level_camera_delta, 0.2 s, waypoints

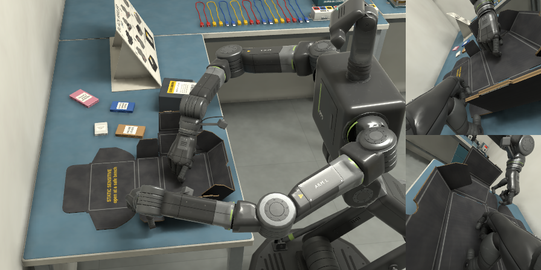R -37 1176 1204, -1 100 0, -31 0 -95, 30, tips 15 16 107, 16 77 108, 6 44 74, -10 40 66, -21 40 59. L -143 1151 1014, -3 100 8, 36 9 -93, 31, tips 15 -14 108, 16 -77 107, 6 -43 74, -10 -41 66, -22 -39 59. Base. Camera 1175, 1 64 77, 100 -1 0

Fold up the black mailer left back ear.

R501517502500499499499t498502502i499501502m500500500r500500500l500500500 L495464537498502499496t501496498i500500500m500500500r500500500l500500500 B500501500
